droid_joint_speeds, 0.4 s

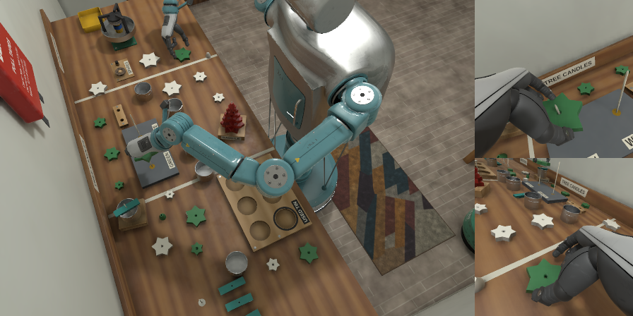R joints 52 96 -68 89 148 -57 -57, 375 -466 37, -24 39 -89, 86 51 0, 45, tips 15 5 125, 15 87 126, 6 44 74. L joints 88 18 -72 79 53 -63 70, 657 -2 132, 0 -41 -91, -100 0 0, 38, tips 15 -10 124, 15 -81 126, 6 -44 63. Torso joints 223. Base. Camera 620 596 1017, -21 -44 -87, -90 43 0

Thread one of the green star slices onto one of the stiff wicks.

[-0.05, -0.08, -0.06, -0.07, 0.04, 0.06, -0.11, 0.53, 0.000, 0.000, 0.000, 0.000, 0.000, 0.000, 0.000, 0.000, 0.000, -0.21, -0.01, -0.14, -0.09, -0.18, 0.27, 0.05, 0.76, 0.000, 0.000, 0.000, 0.000, 0.000, 0.000, 0.000, 0.000, 0.000, 0.000, 0.000, 0.000, 0.000]
